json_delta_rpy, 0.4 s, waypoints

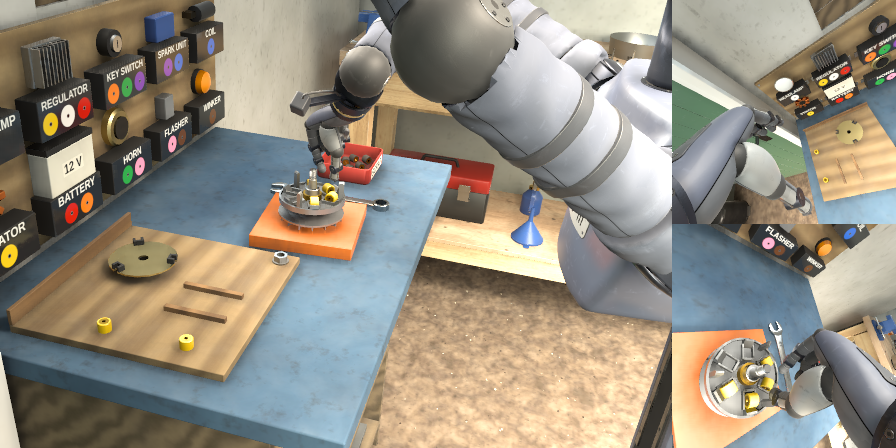R 498 -188 109, -11 -10 -99, 68 -74 0, 11, tips 15 28 124, 15 66 126, 6 43 70, -10 40 65, -22 40 58. L 580 119 443, 0 0 -100, -100 -9 0, 96, tips 15 12 123, 21 -106 124, 4 -106 125, -13 -107 122, -28 -104 102. Base. Camera 331 877 570, 12 -88 -46, -98 -17 6

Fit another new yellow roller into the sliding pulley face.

{"right": {"position": {"x": 12.9, "y": 46.3, "z": 37.1}, "rotation": {"roll": 3.4, "pitch": -4.0, "yaw": 3.8}, "grip": 0.18, "thumb": {"thumb_x": 0.1, "thumb_y": -3.0, "thumb_z": 0.0}, "index": {"index_x": -0.1, "index_y": 3.9, "index_z": 0.0}, "middle": {"middle_x": -0.2, "middle_y": 0.0, "middle_z": 2.7}, "ring": {"ring_x": 0.0, "ring_y": -0.1, "ring_z": 0.7}, "little": {"little_x": 1.0, "little_y": -0.4, "little_z": 1.6}}, "left": {"position": {"x": -0.2, "y": 0.4, "z": 0.1}, "rotation": {"roll": 0.0, "pitch": 0.0, "yaw": -0.5}}}
